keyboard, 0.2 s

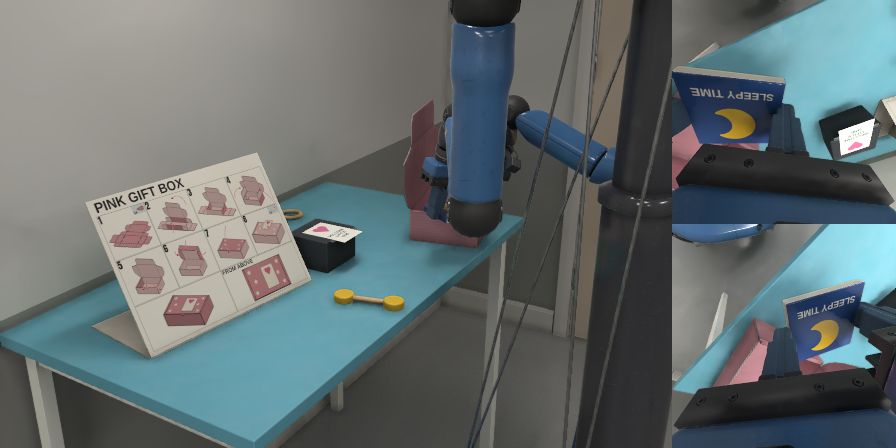R 306 576 1640, -33 95 1, -85 -29 -44, 0. L 206 577 1593, -24 97 6, -88 -19 -43, 0. Base. Camera 697, -1 35 94, 100 2 0

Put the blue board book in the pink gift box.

-
